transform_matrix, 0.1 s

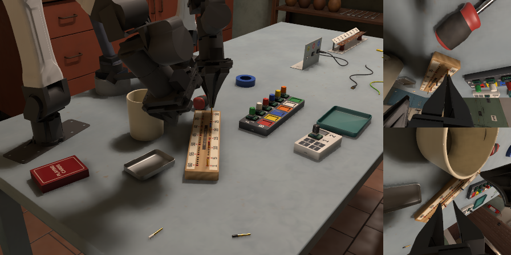R 333 -210 82, 31 50 -81, -11 86 49, 26. L 333 -40 47, 30 -39 -87, 78 62 -1, 3. Camera 720 -833 441, -43 77 -46, 87 49 0
right matrix: -0.944 -0.110 0.311 0.333 0.065 0.862 0.502 -0.210 -0.323 0.495 -0.807 0.082; gripper: 0.026
left matrix: -0.547 0.782 0.300 0.333 0.679 0.624 -0.386 -0.040 -0.489 -0.008 -0.872 0.047; gripper: 0.003

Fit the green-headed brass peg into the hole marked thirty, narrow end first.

left matrix: -0.548 0.782 0.299 0.333 0.680 0.624 -0.386 -0.041 -0.488 -0.008 -0.873 0.045; gripper: 0.000
